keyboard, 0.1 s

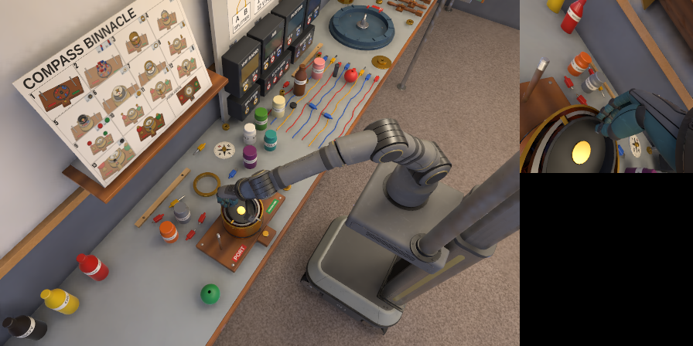R -83 954 489, 0 100 7, -93 -3 36, 2, tips 12 31 105, 21 46 104, 5 46 105. Base. Camera 1069, 1 85 53, 100 -1 0

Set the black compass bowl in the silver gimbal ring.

> z9 thumb 0 -6 1 index 0 5 1 middle 0 5 0
